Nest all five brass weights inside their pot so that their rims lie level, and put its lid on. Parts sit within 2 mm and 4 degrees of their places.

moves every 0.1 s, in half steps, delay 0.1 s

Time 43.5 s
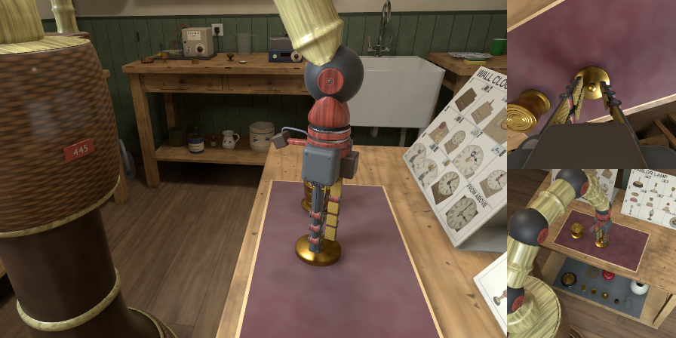C526 R532594375500600500451500413035e477436394

R496496498500500500477
hold
hold
hold
hold
hold
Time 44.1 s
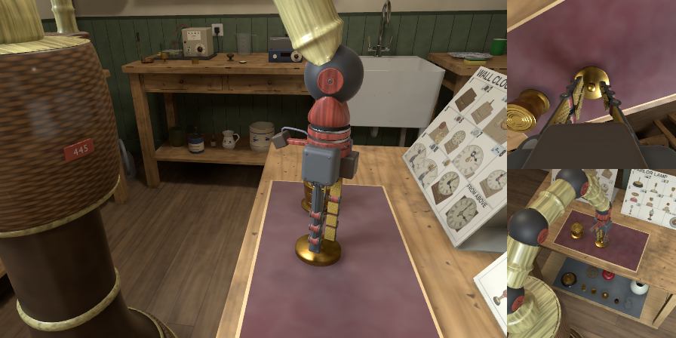C526 R532594375500600500451500413032e477436394

hold
hold
R498496500500500500492
hold
hold
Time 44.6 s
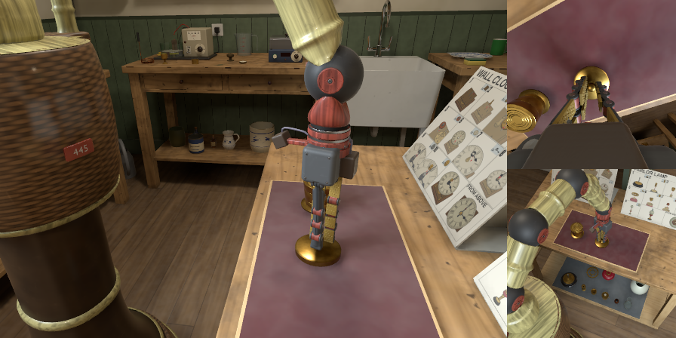C526 R532594375500600500451500413017e477436394

hold
R498486500
R498470502
R499442510
R501422522
R505416546
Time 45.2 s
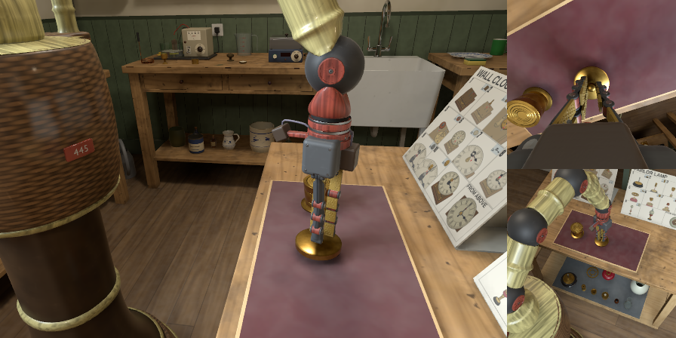C526 R532589376500600500451500413016e475432395

R510426571
R515450591
R517472601
R516490605
R517496599
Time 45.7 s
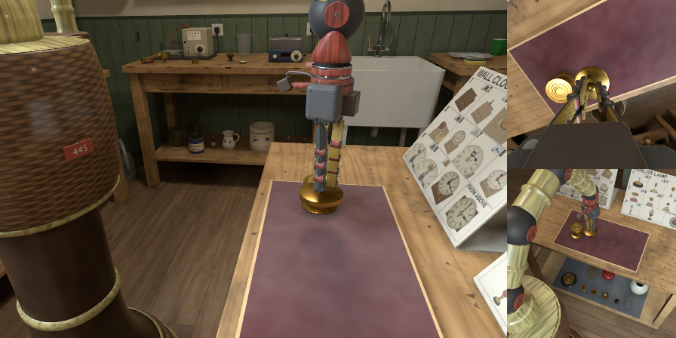C526 R535575394500600499451499413016e474420407

R512500583
R507502564
R504504540
R501504520
hold
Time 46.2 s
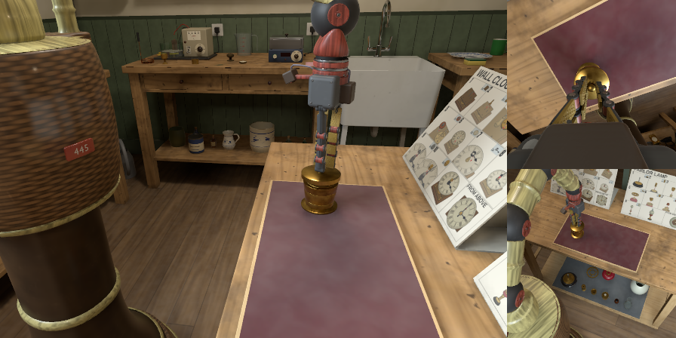C526 R539576414500600500451499413016e476422419

R498498500
hold
hold
hold
R498502500
R498508500
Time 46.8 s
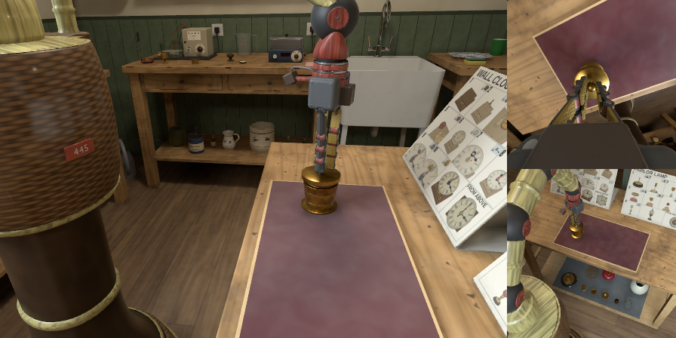C526 R540577415500600500451500413016e476422419

R498514498
R498514498
R496510500
R498506500500502498519
hold
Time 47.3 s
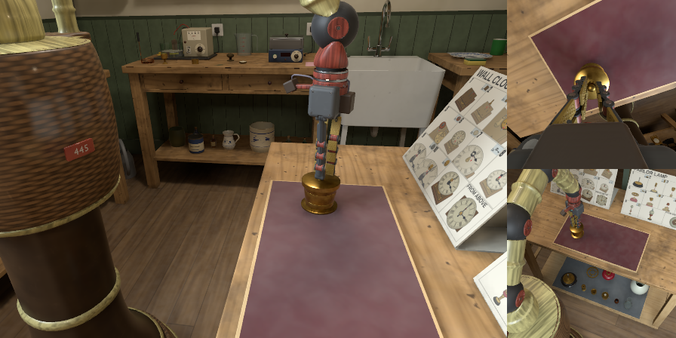C526 R540581415500600500451500413016e478426419

R496498500500500500500
hold
hold
hold
hold
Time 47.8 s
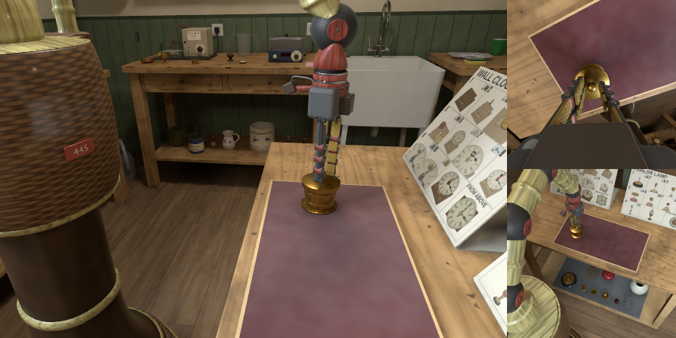C526 R540581415500600500451500413034e478426419

hold
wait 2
R498484500500500500540
R498468500500500500540
R498442500500500498540
R490422499500500500540
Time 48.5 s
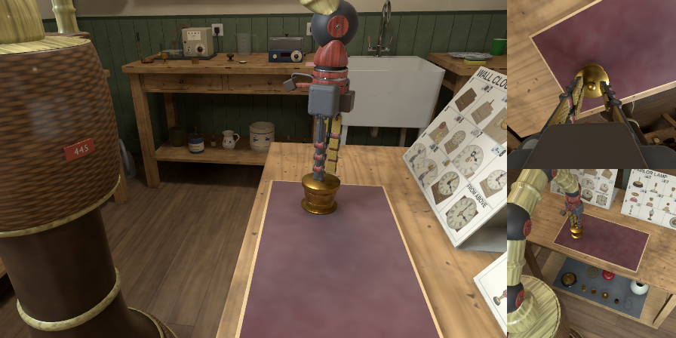C526 R540579415500600500451500413036e477424419

R474406501500500500540
R454406501
R428424504
R412446505
R412470505
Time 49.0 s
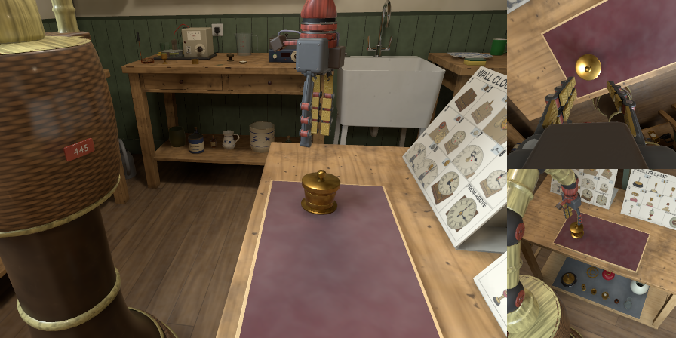C526 R532559415501600500451500413073e466406420

R426480504
R446490503
R466492500
R484494499
R492496500
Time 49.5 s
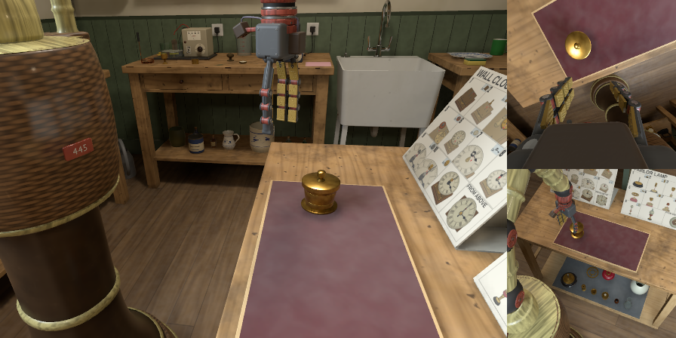C526 R516554417501600500451500413079e457397421

hold
hold
hold
hold
hold
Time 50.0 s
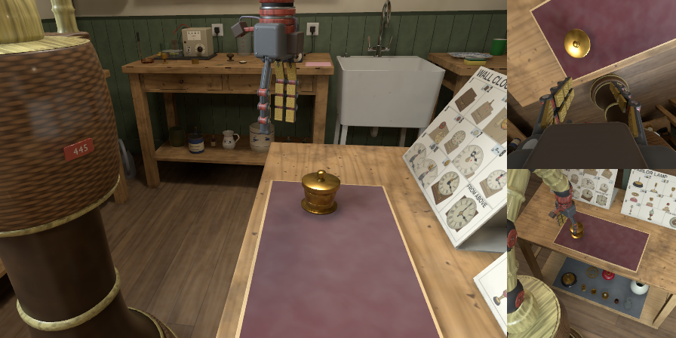C526 R515554417500600500451500413079e456397421

hold
hold
hold
hold
hold
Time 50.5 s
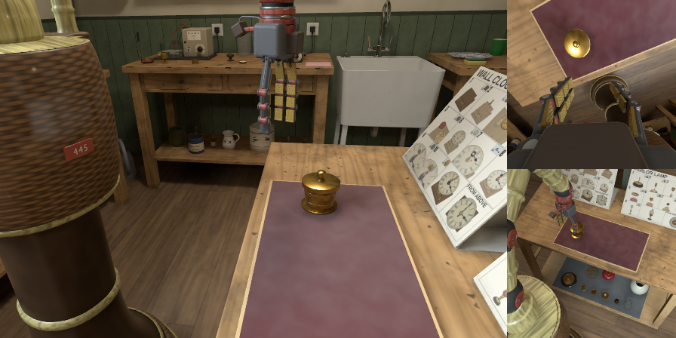C526 R515554417500600500451500413079e456397421

done
